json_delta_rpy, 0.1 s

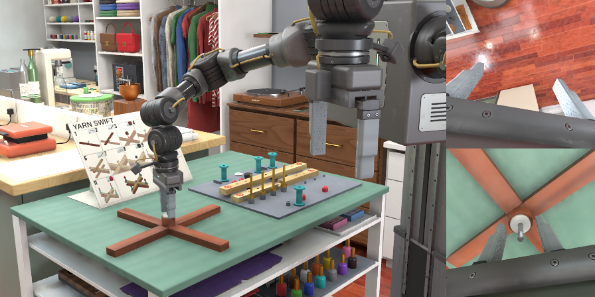R 472 -416 63, 0 0 -100, 15 -99 0, 47. L 401 410 421, 0 0 -100, 0 100 0, 110. Base. Camera 744 1009 600, -29 -93 -24, -95 30 -1

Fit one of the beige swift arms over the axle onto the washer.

{"right": {"position": {"x": -6.3, "y": -3.3, "z": 5.4}}}
